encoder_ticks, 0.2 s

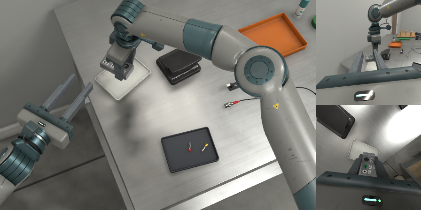R joints 104 3 -120 52 -60 72 1, 778 -14 951, 6 6 -100, -65 76 1, 45. L joints 68 56 -73 115 -140 12 -142, 703 123 1071, 65 -75 -11, -76 -65 0, 40. Torso joints 666. Camera 193 143 1972, 39 -19 -90, -34 -94 5
3234,2081,685,2640,1365,2866,2060,45,2816,2689,1218,3358,452,2187,433,40,666

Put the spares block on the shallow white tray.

3226,2085,661,2652,1361,2835,2187,35,2815,2689,1219,3359,451,2187,433,40,666
